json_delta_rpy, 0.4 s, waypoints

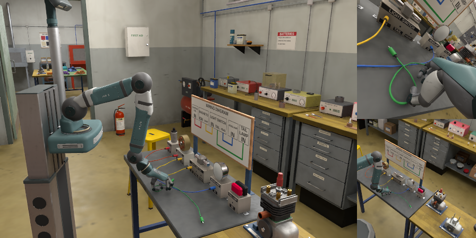R 463 -26 781, 8 4 -100, 98 -17 7, 16, tips 17 25 106, 17 70 107, 7 43 73. Base. Camera 479 -1338 1521, 5 96 -27, 100 -5 0

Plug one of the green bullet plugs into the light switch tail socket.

{"arm": {"position": {"x": 8.9, "y": 17.6, "z": 37.5}, "rotation": {"roll": 8.0, "pitch": -1.0, "yaw": -7.5}, "grip": 0.18, "thumb": {"thumb_x": -0.1, "thumb_y": -1.5, "thumb_z": 0.4}, "index": {"index_x": -0.2, "index_y": -0.3, "index_z": 0.2}, "middle": {"middle_x": 0.0, "middle_y": 0.1, "middle_z": 0.5}}, "base": {"forward": 0.1, "left": 0.0, "turn_left": 0.0}}
